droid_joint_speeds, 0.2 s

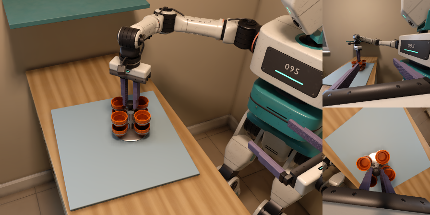R joints 91 57 -77 85 -90 104 3, 499 -370 139, 0 0 -100, 42 -91 0, 28. L joints 39 35 -12 98 -50 90 -44, 401 105 283, -25 -97 -7, -96 24 14, 128. Torso joints 310. Camera 1064 322 901, -54 -52 -66, -72 69 5

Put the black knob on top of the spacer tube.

[-0.03, 0.00, 0.05, 0.01, -0.02, 0.01, 1.83, 1.00, 0.00, 0.00, 0.00, 0.00, 0.00, 0.00, 0.00, 0.00, 0.000]
